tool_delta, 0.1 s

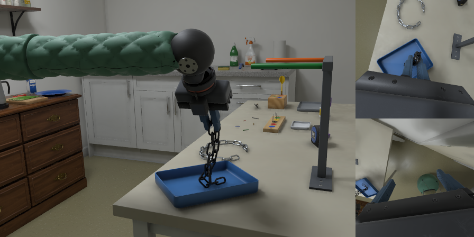R 362 -25 286, 0 100 0, 20 0 -98, 110. L 73 194 791, 23 82 53, 92 0 -40, 12. Camera 1173, -1 22 98, 100 3 0

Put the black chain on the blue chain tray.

R500500500500500500500 L468488529500500500488
